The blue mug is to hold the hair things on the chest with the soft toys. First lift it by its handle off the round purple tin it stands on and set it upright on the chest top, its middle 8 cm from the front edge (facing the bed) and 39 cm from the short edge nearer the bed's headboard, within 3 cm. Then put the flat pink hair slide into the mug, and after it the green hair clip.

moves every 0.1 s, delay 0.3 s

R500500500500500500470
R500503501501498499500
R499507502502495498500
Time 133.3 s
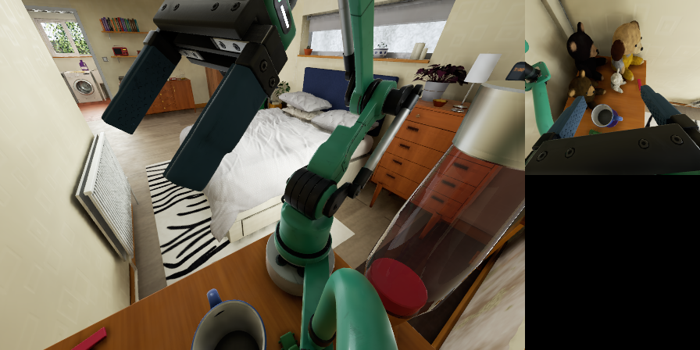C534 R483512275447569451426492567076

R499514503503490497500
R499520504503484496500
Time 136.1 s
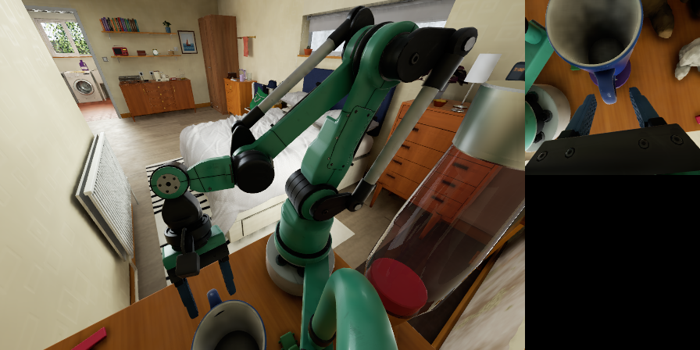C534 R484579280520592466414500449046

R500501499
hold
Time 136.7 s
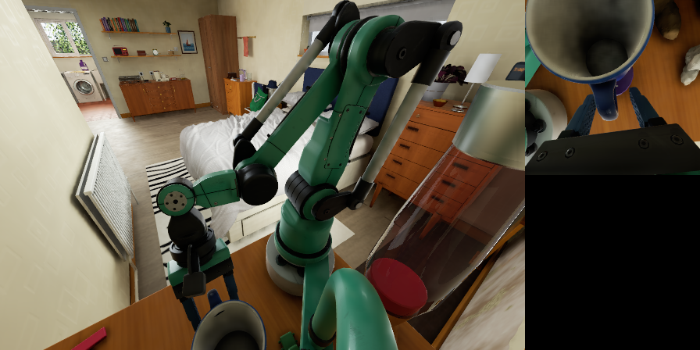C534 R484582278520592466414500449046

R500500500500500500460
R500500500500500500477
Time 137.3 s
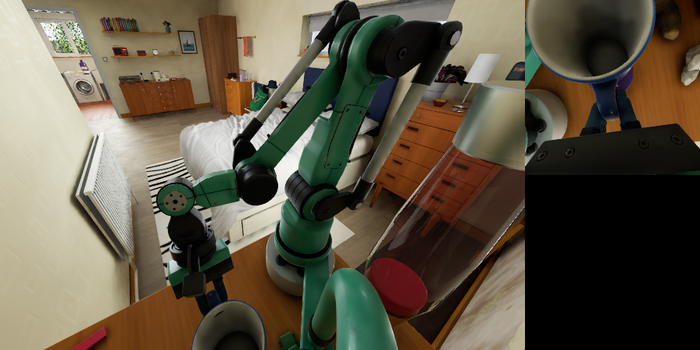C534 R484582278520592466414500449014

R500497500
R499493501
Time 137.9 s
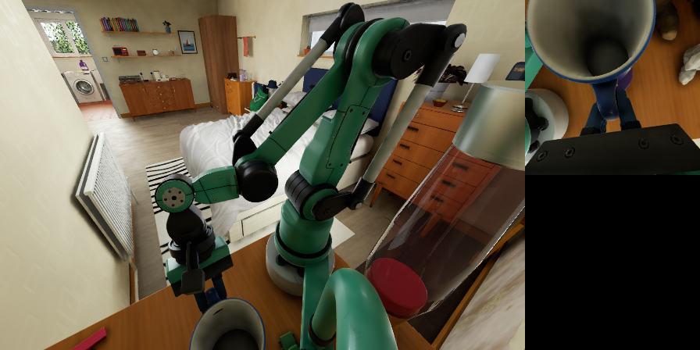C534 R483579279519592467413500450014

R461499517499509500500
R459509518500510500500
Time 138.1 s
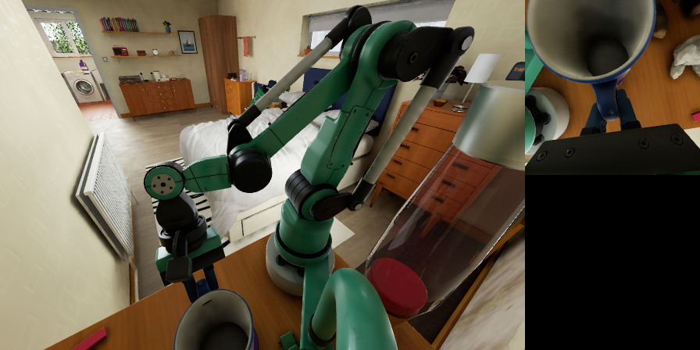C534 R479575281518592466411500454014

R462519516500510500500
R467525514500508500500
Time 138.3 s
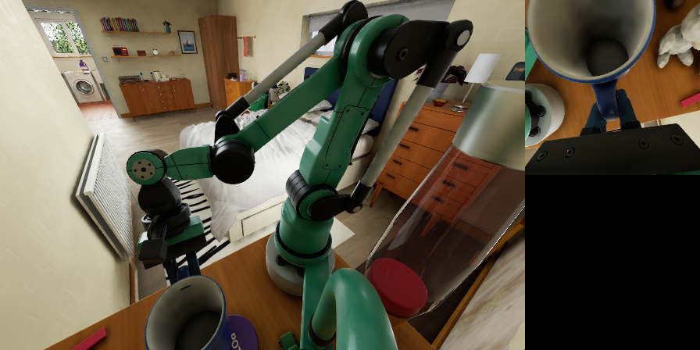C534 R470575285515592464408500460014

R477527510499506500500
R485526507499504500500
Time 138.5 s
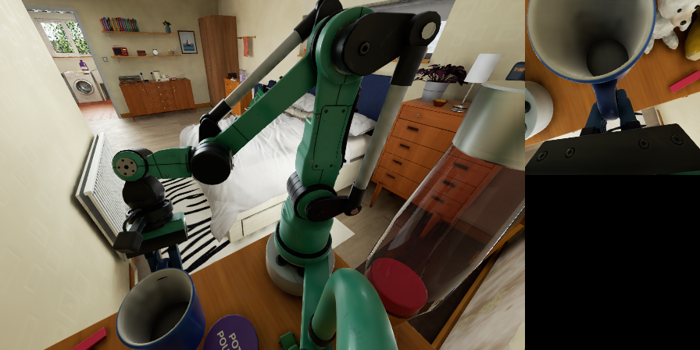C534 R462579289513592464406500467014

R493519503
R498510501
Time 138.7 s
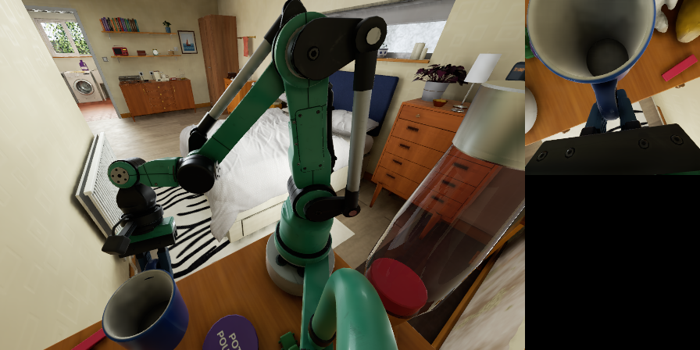C534 R456585291511592463404500472014

R500504500
hold
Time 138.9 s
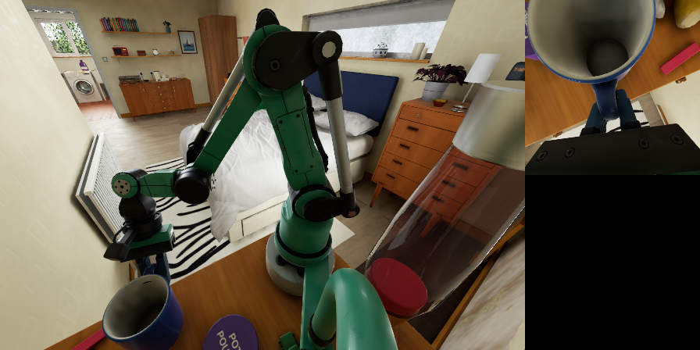C534 R454590292510592463404500473014

hold
R500501500
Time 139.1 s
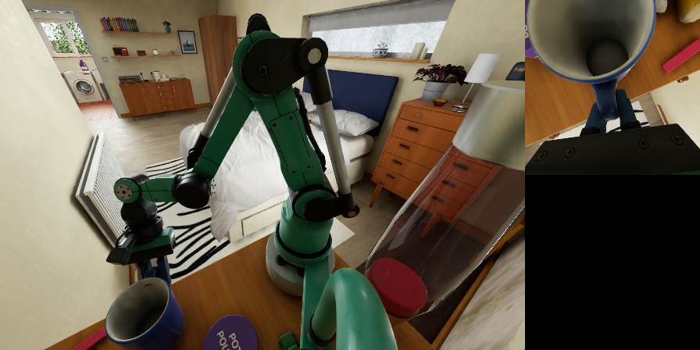C534 R454591292510592463404500473014

R500503500
R500505500
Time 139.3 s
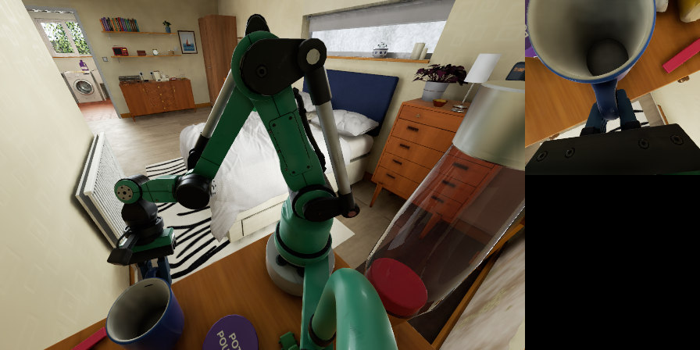C534 R454591292510592463404500473014

R500506500
R500505500
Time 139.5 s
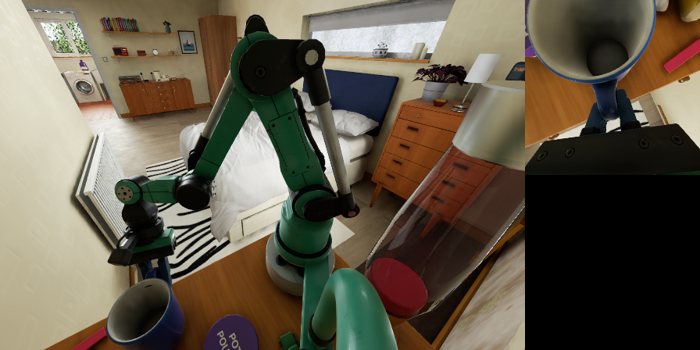C534 R454592292510592463404500473014

R500504500500500500522
hold
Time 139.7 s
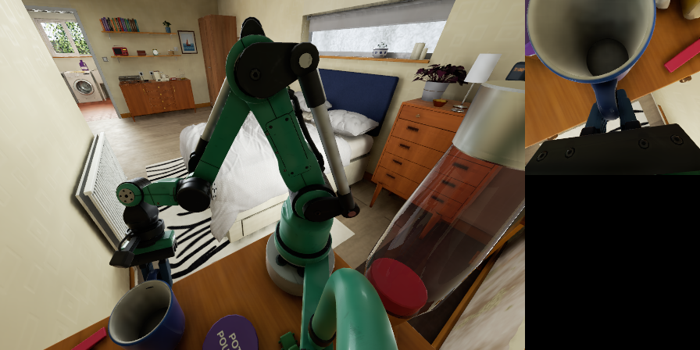C534 R454593292510592463404500473014

hold
hold
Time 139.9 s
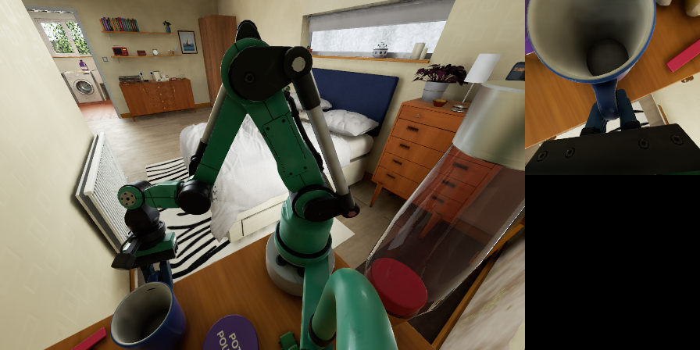C534 R455594292510592463404500473014

hold
hold
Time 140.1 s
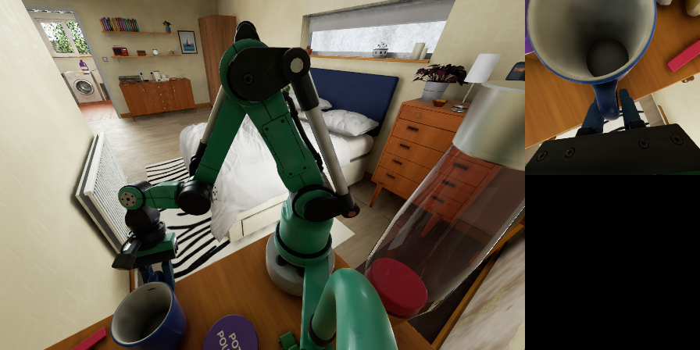C534 R455594292510592463404500473036

R499496502
R498490505
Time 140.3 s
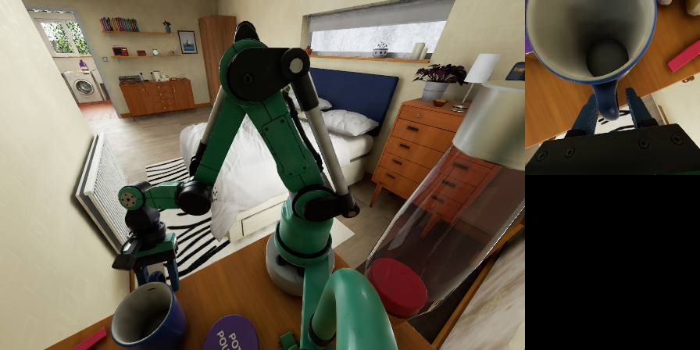C534 R454594292510592463404500473036

R497479508500501500500
R497468510
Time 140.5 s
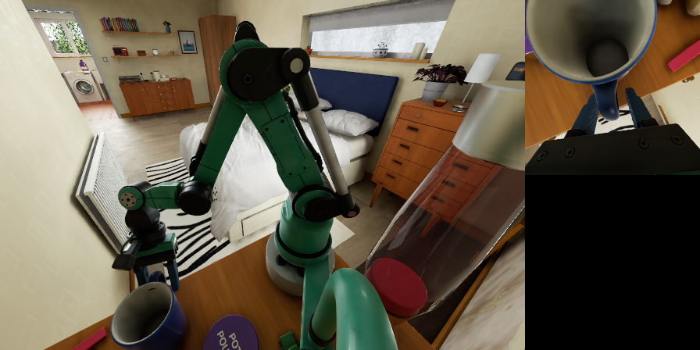C534 R454594292510592463404500473036

R496457508500503500500
R495452504500505500503
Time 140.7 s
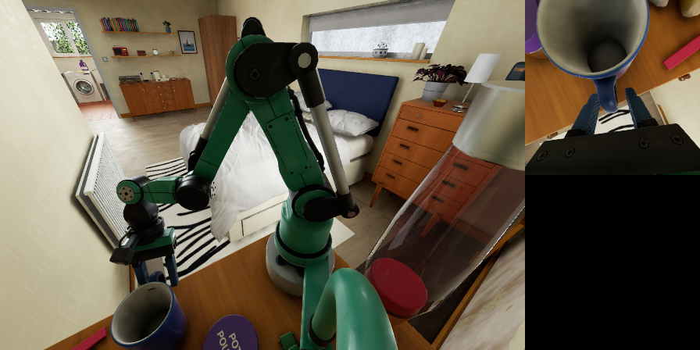C534 R454589294510592463404500474036

R493455498500510500500
R491463492501516500500
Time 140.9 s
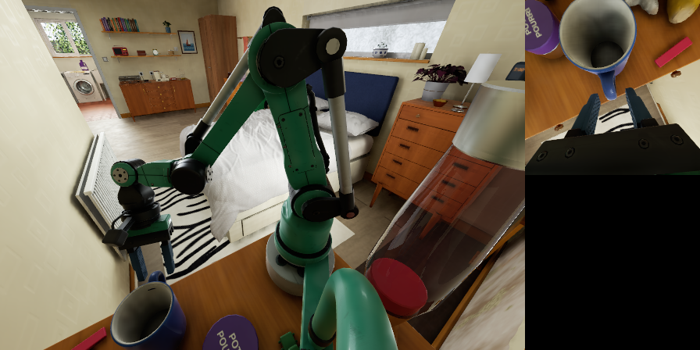C534 R453580296509592463403500475036

R487478487502523500500
R484492484502527500500
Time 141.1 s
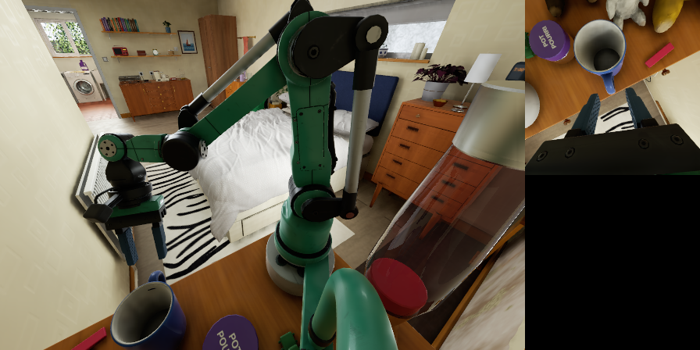C534 R451570296507592462402500482036

R482503482502530500500
R481511482503533500500
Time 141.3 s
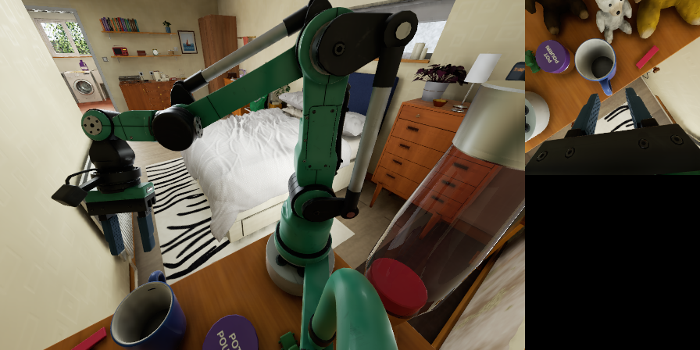C534 R449565293501593463400500499039

R481522482502533499500
R482531483502532499500
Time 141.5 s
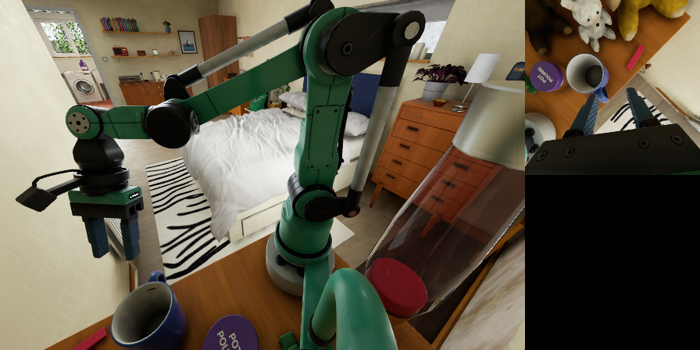C534 R445565289493594466402500521039

R483538484502531499500
R485541486501529499500
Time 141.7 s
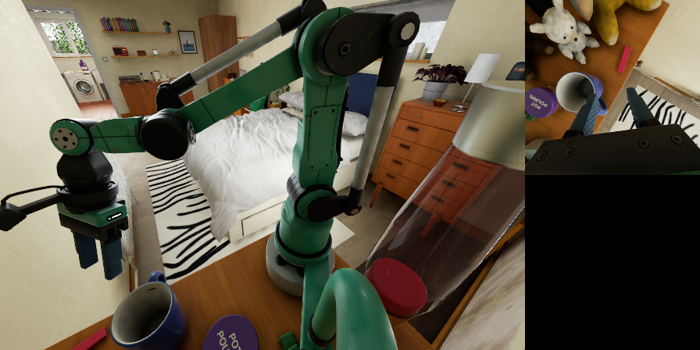C534 R440570285485594471411500545039

R488537489501523499500
R492529492501515499500
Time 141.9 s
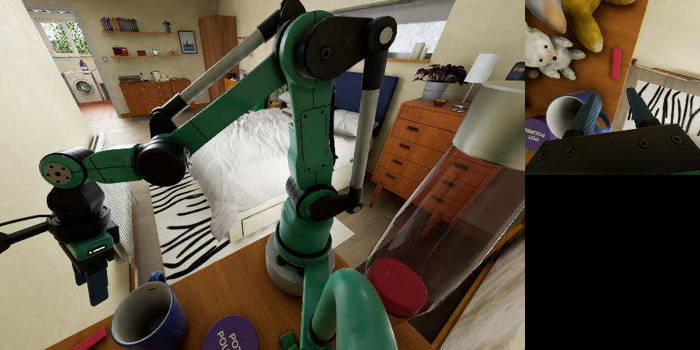C534 R436578282480595476424500565039

R495519495500508499500
R498510498
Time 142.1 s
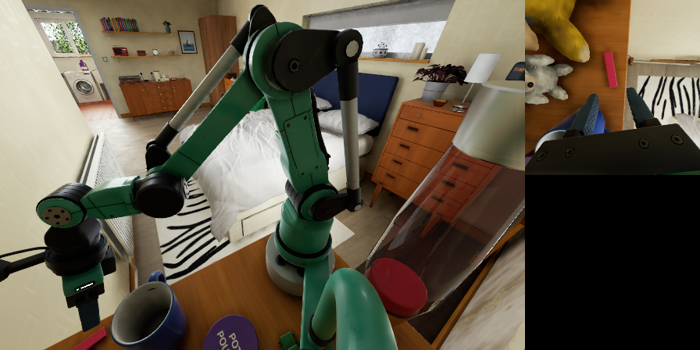C534 R433587279477595481437500578039

hold
R500501500
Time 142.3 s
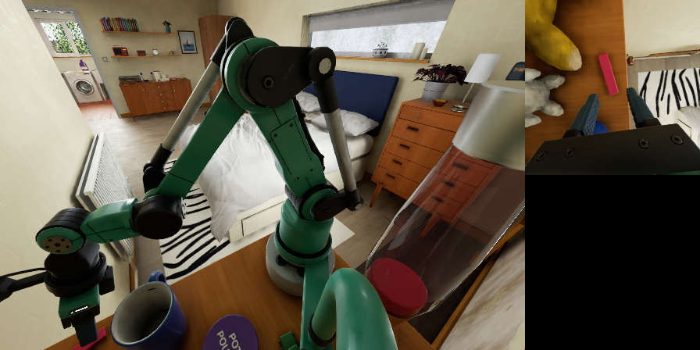C534 R432592278476596483443500582039

hold
hold
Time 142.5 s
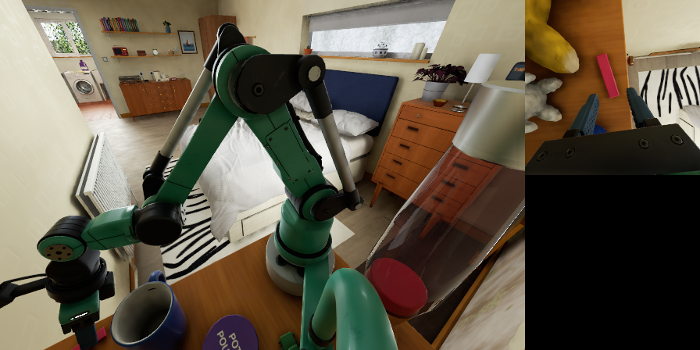C534 R432592278476596483443500582039

hold
R500501500
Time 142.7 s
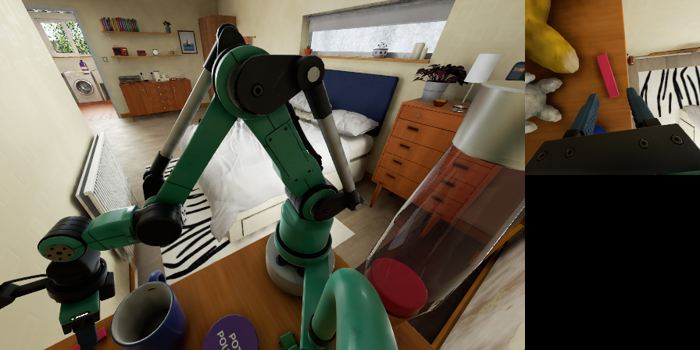C534 R432592278476596483443500582039

R500504500
R499508500
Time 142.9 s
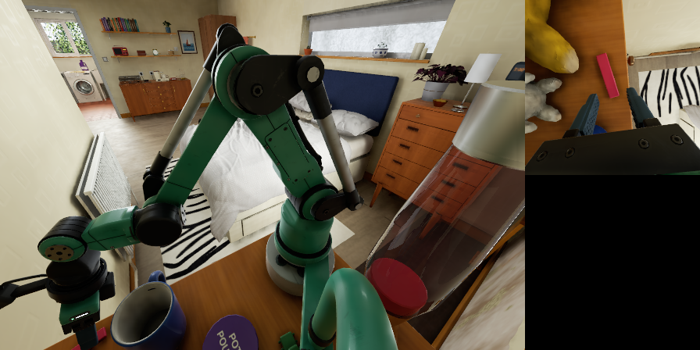C534 R432592278476596483443500582039

R499512499
R499513499
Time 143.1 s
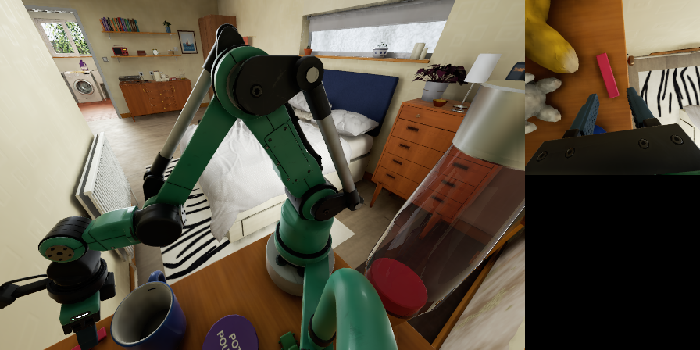C534 R432593278476596483443500582039

R499512499
R499509500
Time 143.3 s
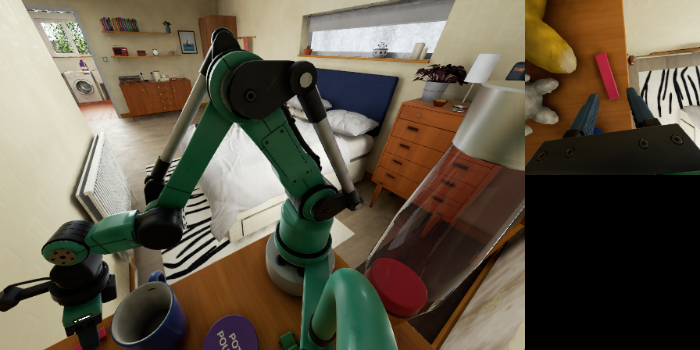C534 R432596278476596483443500582039

R499506500
hold
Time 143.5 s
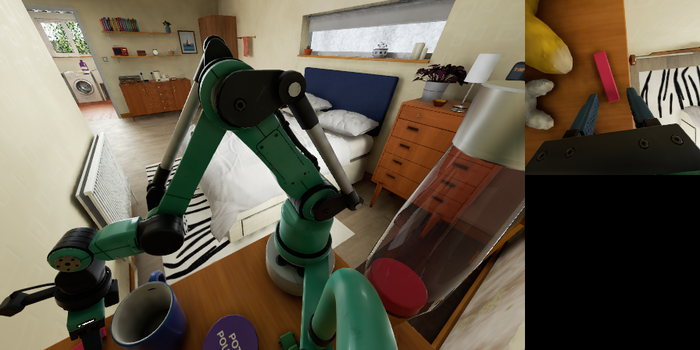C534 R432599278476596483443500582039

hold
R500500500500500500461
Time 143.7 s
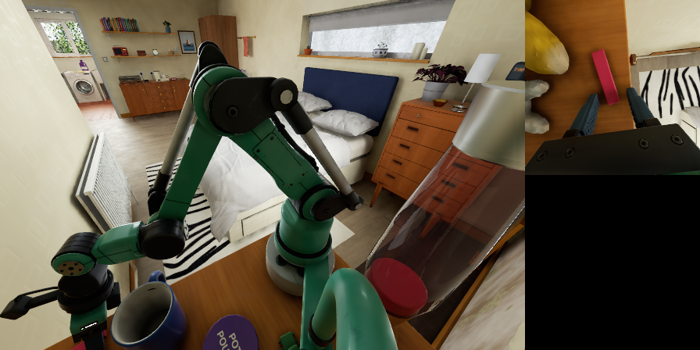C534 R431600278476596483443500582039

hold
hold
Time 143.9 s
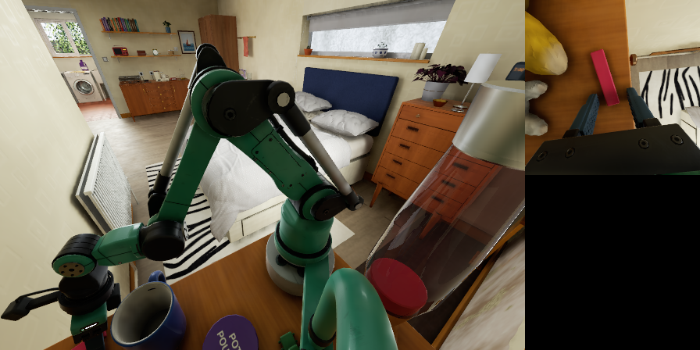C534 R431600278476596483443500582039

hold
hold
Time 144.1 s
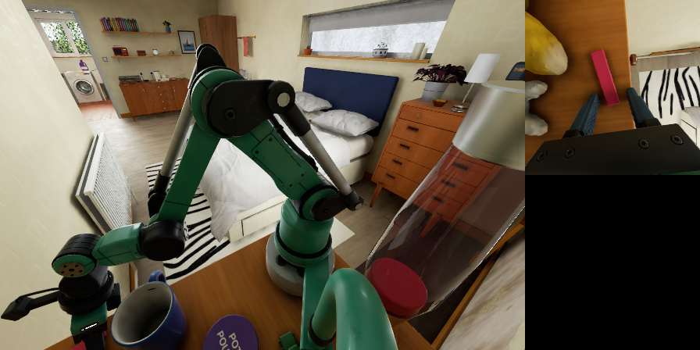C534 R431600278476596483443500582039

hold
hold
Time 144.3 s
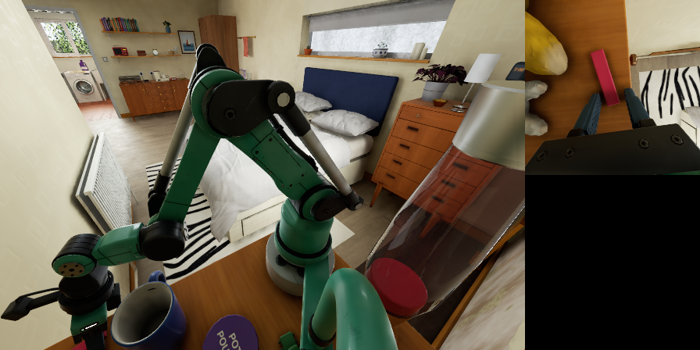C534 R431600278476596483443500582017

hold
R501496500
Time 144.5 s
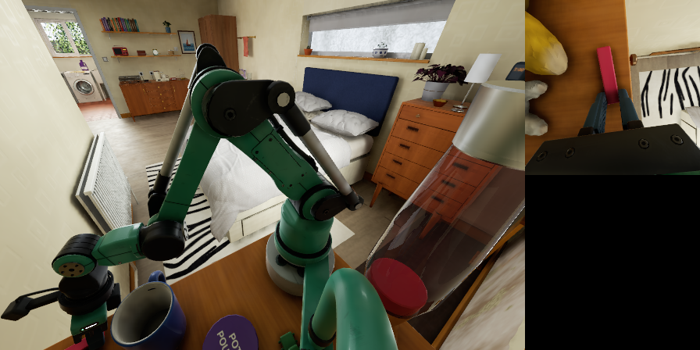C534 R431600278476596483443500582017

R501490501
R502481501
